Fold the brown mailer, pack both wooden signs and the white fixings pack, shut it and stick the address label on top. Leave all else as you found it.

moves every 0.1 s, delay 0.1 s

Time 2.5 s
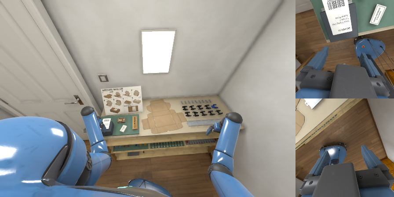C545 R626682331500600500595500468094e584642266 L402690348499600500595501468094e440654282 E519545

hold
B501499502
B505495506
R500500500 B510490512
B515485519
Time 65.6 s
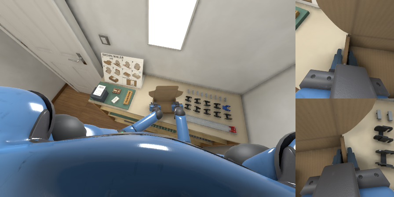C563 R568720351510569571599486500018e557652236 L514720349489569571599514501020e461651264 E509563

R501521503501499500495
R501522503
R501524503502500499505
R501525503
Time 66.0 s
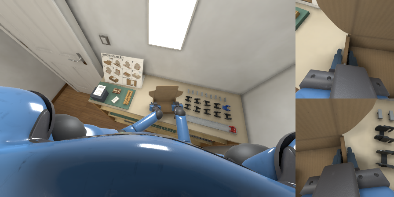C563 R568720352509570571599486501017e557652237 L514720350489569571599514501020e461651264 E509563

hold
R501503505499500500500 L501503505499500500500
R501504505
R501503506501500499505
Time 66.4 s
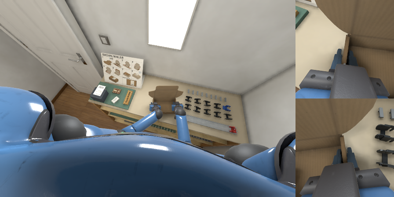C563 R567720350508571570599488501017e556652235 L514720348490571569599514501021e460651263 E509563

hold
R501503499502500498505
R501505500502500497510 L498503502
R501510501502499496500 L498505506502499501500
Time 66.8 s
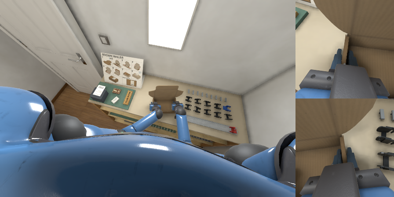C563 R568720351508571570599488501016e556652235 L514720349490570570599514501020e461651262 E509563

R502514502503499496500 L498506507503499501500
R502516501503500496500 L497507506
R502519501
R502519501
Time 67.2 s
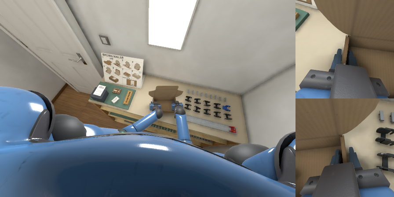C563 R568721353509570571599485503026e557652238 L514720351489569571599514502020e462651265 E509563

R502520501
R502520501
R502521501
hold
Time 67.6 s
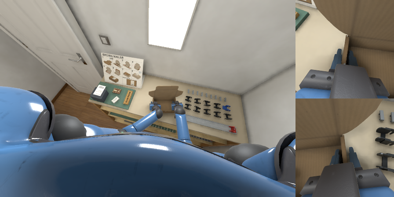C563 R568721353509571570599484503026e557652239 L514720351489569571599514502020e462651265 E509563

R502518502
R501514502
R501507502
R501499502
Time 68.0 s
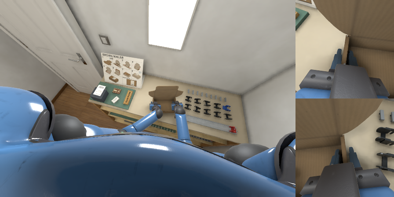C563 R568721353509572569599484503026e557652238 L514720351489570571599514502020e462651264 E509563

R501496502
hold
hold
R500500501
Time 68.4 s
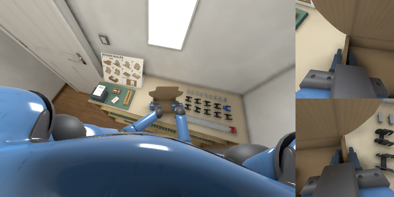C563 R568719351510569571599484502026e556652235 L514720350489570571599514501020e461651263 E509563

hold
R500494500500500500513 L497501502502499501540
R500483497500500501500 L498490499502499501540
R500470492500501501500 L500474495502500500540
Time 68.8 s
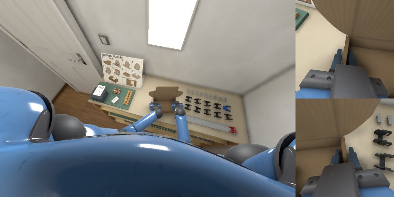C563 R567717351510569572599484502026e556652233 L513719349488570570599515502020e461651262 E509563

R499459488499501501500 L502460491502500500540
R505456488499496500500 L493458486498501500540
R516461493499487498500 L476465485490502499529
R525472499498480495500 L459478487483503499500
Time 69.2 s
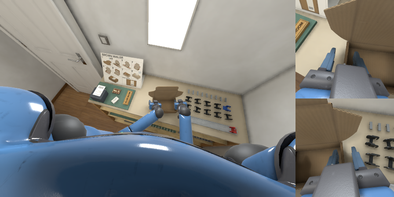C563 R569700346506570571599485506039e555651226 L511703345489572569599514501060e455652258 E509563

R530482506498476494500 L449491489479505499500
R533488508499473493500 L444498494478505499500
R536489507499471492500 L443500503477505499500
R537489506498471492500 L444502514478505499500
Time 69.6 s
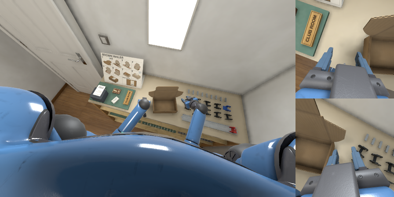C563 R583692348486572568588477542039e555652234 L489699341495590544599511490068e447652250 E509563

R537489505498471492500 L449504528481505499500
R534490504499474493500 L453505538483504499500
R526492503499480495500 L455506542483503500500
R516495502499487496500 L457510539485503500500
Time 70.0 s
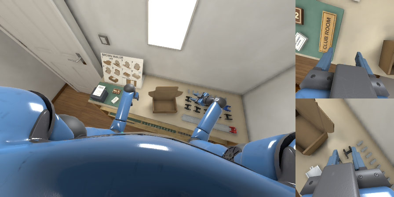C563 R598687350468575558561469573039e566650252 L466701354499599517598504481068e451651263 E509563

R506498501499494498500 L463519530489503500500
R501499500499498499500 L471525518493501500500
L482523507
L491516501
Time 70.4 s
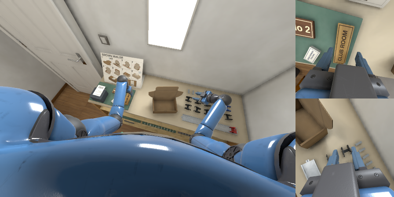C563 R601686350465577554553469579039e572649256 L452710364500600501597500478068e451647283 E509563

L497508500
hold
R500501500
hold
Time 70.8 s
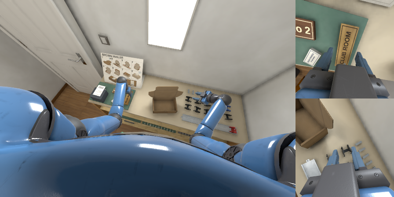C563 R601686350465577554553469579039e571649257 L451713365500600502598501478068e450646285 E509563

hold
L500500499
R499500498 L501499499
R499500498
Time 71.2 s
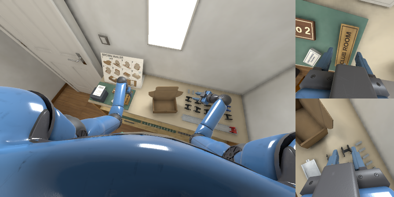C563 R601686350465577554553469579039e572649256 L451713365500600502598501478068e450646284 E509563

L501500500
hold
L500500500
hold
L499507498499501500500
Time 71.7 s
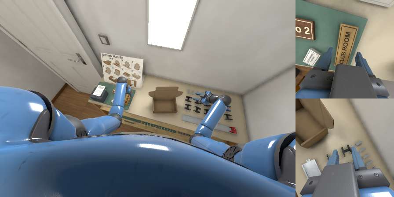C563 R601686350465577554553469579039e571649256 L451713365499600502598501478068e450646284 E509563

L499517496498502500500
L499521497
L499520498
L500513499
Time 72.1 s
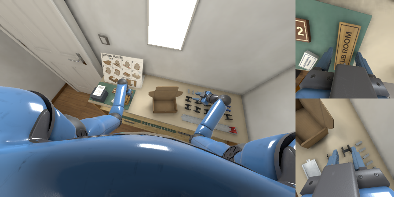C563 R601686350465577554553469579039e571649256 L451720364500600500597500476068e450646286 E509563

L500504500
hold
hold
L500500500500500500480
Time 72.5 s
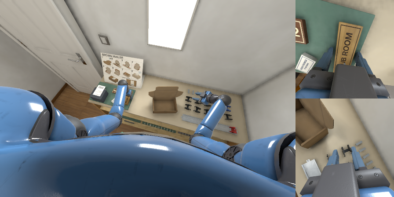C563 R601686350465577554553469579039e571649256 L451722364500600500597501476068e450646286 E509563

L500500500
hold
hold
hold
hold
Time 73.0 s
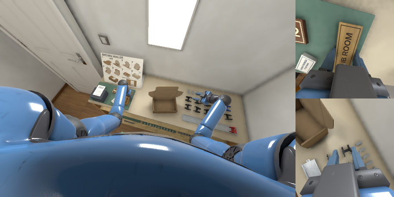C563 R601686350465577554553469579039e571649256 L451722364500600500597500476052e450646286 E509563

hold
L500491500
L500478500
L502463498500502500500
L505452495499505500500
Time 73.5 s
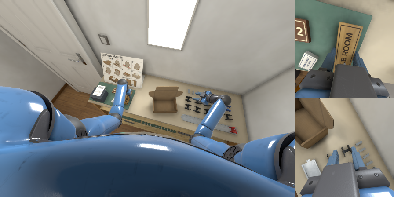C563 R601686350465577554553469579039e571649256 L451718364500600500597501476051e450646285 E509563

L516459487499516500500
L529475476500530499500
L538489469500538499500
L541496467500541500500
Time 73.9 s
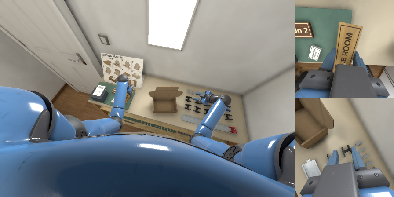C563 R601686350465577554553469579039e571649256 L458701358500600500588500453051e452648279 E509563

L542499466499541500500
L542500467499541499500
L547501471500538499500
L557501476500533500500
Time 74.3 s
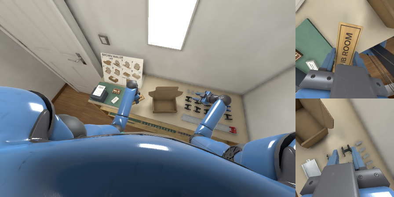C563 R601686350465577554553469579039e571649256 L476700344500600500544500410051e454651268 E509563

L564501485499523500500
L568501496499513499500
L569501502500507499500
L570501503500505499500
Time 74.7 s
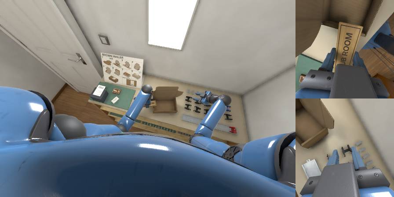C563 R601686350465577554553469579039e571649256 L503701337499600500508500400051e461650271 E509563

L565503503500504499500
L559504503500503499500
L546505503
L531506503500500499500
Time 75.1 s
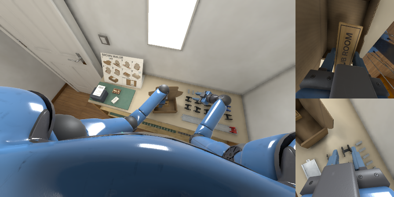C563 R601686350465577554553469579039e571649256 L531703338499600500501500400051e476644281 E509563

L517504502
L506501501
hold
hold
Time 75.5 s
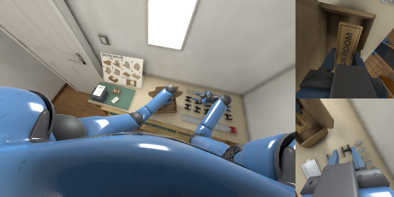C563 R601686350465577554553469579039e571649256 L540705339500600499500499400051e482640284 E509563

L499512501
L500526500
L500535500
L500537500
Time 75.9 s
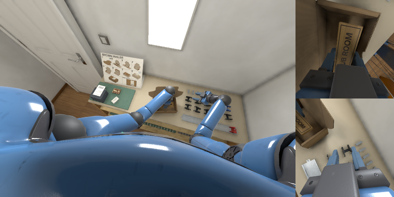C563 R601686350465577554553469579039e571649256 L540710339500600499500499400051e483640285 E509563

L500530500
L500520500
L500509500
hold
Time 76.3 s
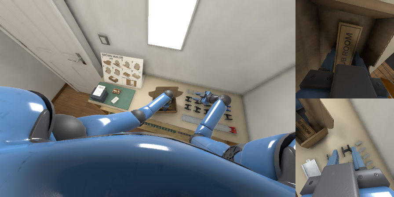C563 R601686350465577554553469579039e571649256 L540724339500600499500499400051e485637288 E509563

hold
L500500500500500500521
L500500500
hold
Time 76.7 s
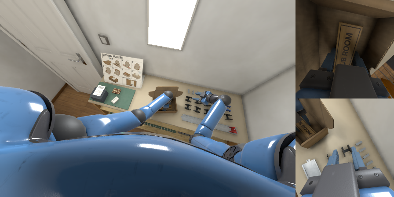C563 R601686350465577554553469579039e571649256 L540724339500600500500500400051e486637288 E509563

hold
hold
hold
L500497500
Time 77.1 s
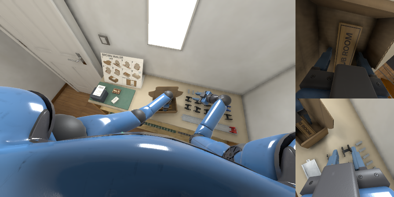C563 R601686350465577554553469579039e571649256 L540724339500600500500500400072e486637288 E509563

L500487500
L499474499
L496460498
L489452498
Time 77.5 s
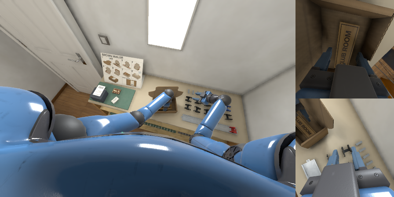C563 R601686350465577554553469579039e571649256 L539716339500600500500500400072e484639286 E509563

L468463498500502500500
L445481498500503500500
L433492498500503501500
L430496498
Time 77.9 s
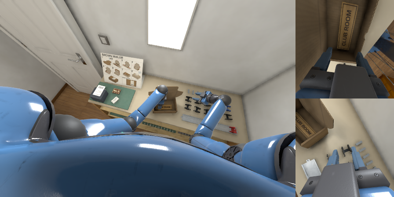C563 R601686350465577554553469579039e571649256 L522703338501600500498500400072e472645279 E509563

L430498499500502500500
L431499501500503500500
L433499510500504501500
L435499520500504501500
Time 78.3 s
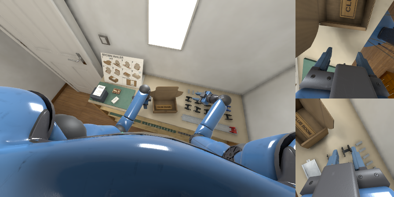C563 R601686350465577554553469579039e571649256 L493702338501600500494500400072e458650268 E509563

L438499530500504501500
L441500538500504501500
L442500542500504501500
L443500542500504501500
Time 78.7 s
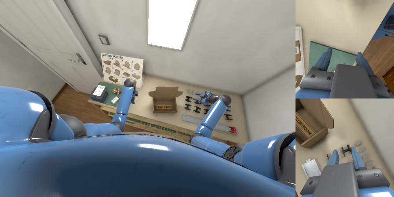C563 R601686350465577554553469579039e571649256 L466701352501600500488500401072e453650272 E509563

L443500542500504500500
L443499541501504500500
L442499541501505501500
L444501540501504501500
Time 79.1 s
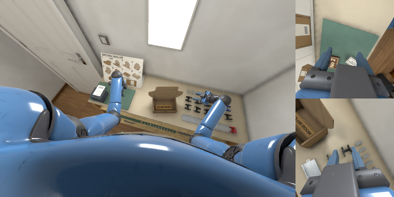C563 R601686350465577554553469579039e571649256 L442701369501600499482500402072e448645288 E509563

L450510534501503501500
L457520525500503501500
L471523514
L484520505
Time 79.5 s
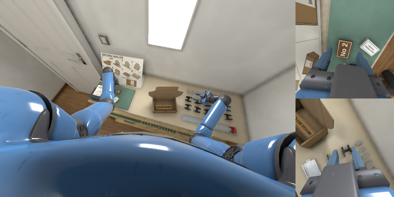C563 R601686350465577554553469579039e571649256 L422707382500600499477499403072e439635304 E509563

L494512500
hold
L500500500501500500500
hold
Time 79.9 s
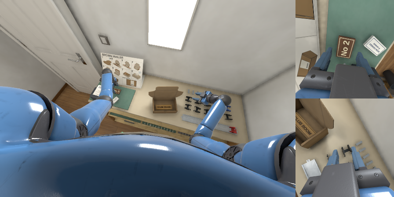C563 R601686350465577554553469579039e571649256 L419711383500600499477499403072e437633308 E509563

L500502500
L500512500
L500522499
L500524499
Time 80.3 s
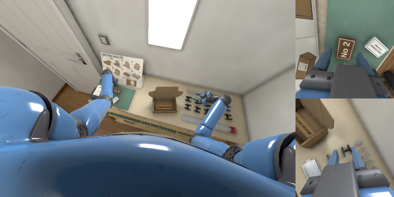C563 R601686350465577554553469579039e571649256 L419715383500600500477500403072e437632308 E509563

L500519500501499500500
L500511500
hold
hold
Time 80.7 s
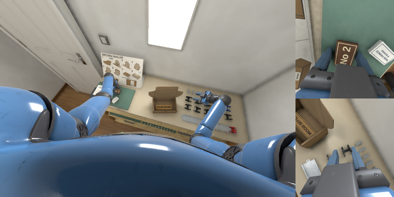C563 R601686350465577554553469579039e571649256 L419722383500600500478500403072e436629312 E509563

hold
L500500499500500500480
hold
hold
L500499500
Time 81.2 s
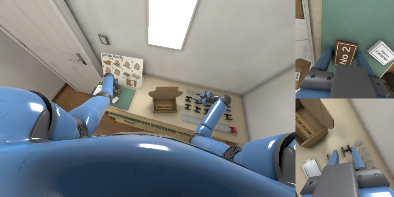C563 R601686350465577554553469579039e571649256 L419722383500600501478501403072e436629312 E509563

hold
hold
L500498500
L500488500
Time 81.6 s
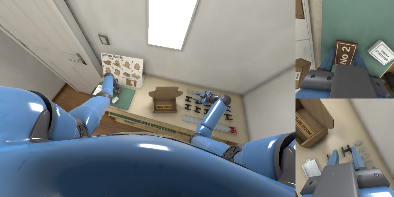C563 R601686350465577554553469579039e571649256 L419722383500600501478501403055e436629312 E509563

L500475500500501500496
L502462498
L507455495500499500500
L523463484499498500500
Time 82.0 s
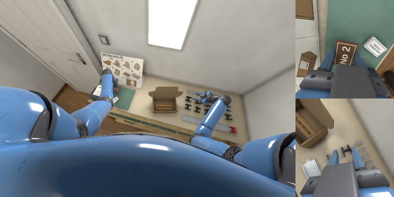C563 R601686350465577554553469579039e571649256 L420710382500600501477501403055e437634306 E509563

L539476472499496500500
L550489465499495500500
L554497463500495500500
L555500462500495499500
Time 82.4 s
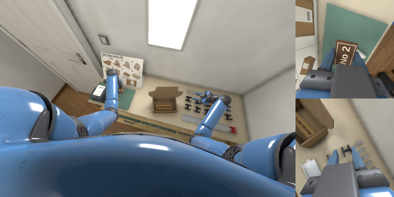C563 R601686350465577554553469579039e571649256 L437700370499600501483501401055e445643293 E509563

L555501461499495499500
L555501461499495499500
L555501462499495500500
L555501462499495500500
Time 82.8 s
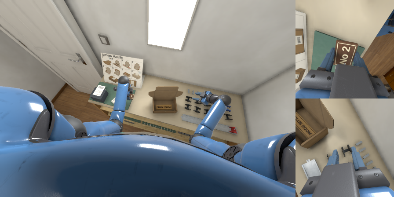C563 R601686350465577554553469579039e571649256 L461700354500600501491501400055e452649276 E509563

L556501463500495499500
L559501470500495499500
L562502478499496499500
L565502489
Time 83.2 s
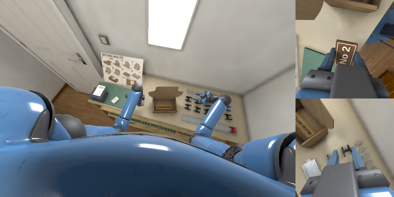C563 R601686350465577554553469579039e571649256 L486701340499600501498501400055e455651266 E509563

R500500500 L566501498
L568501502500499500500
L568501502
L568501502500499499500
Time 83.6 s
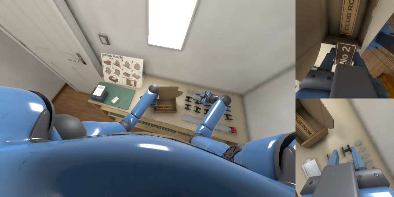C563 R601686349465577554553469579039e571649256 L515701338499600500500500400055e465648274 E509563

L567501502500499499500
L561503502500499499500
L553505503
L539506503
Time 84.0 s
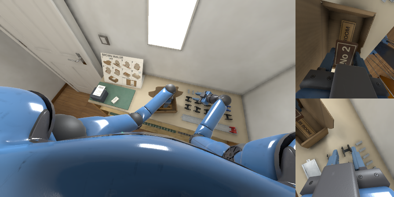C563 R601686350465577554553469579039e571649256 L542703339499600500501500400055e481640284 E509563

L525506502
L512504501
hold
hold
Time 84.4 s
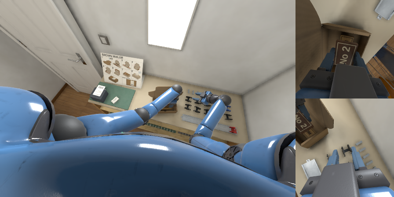C563 R601686349465577554553469579039e571649256 L551705340500600500501500400055e491634289 E509563

L500500499
L501502500
L501510500
L500520500
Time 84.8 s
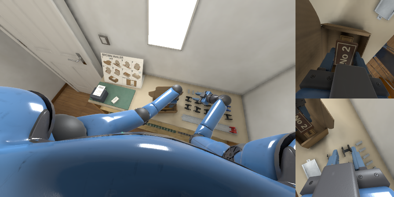C563 R601686350465577554553469579039e571649256 L551706340500600500501500400055e491634289 E509563

L500528500
L500530500
L499525500
L500516500
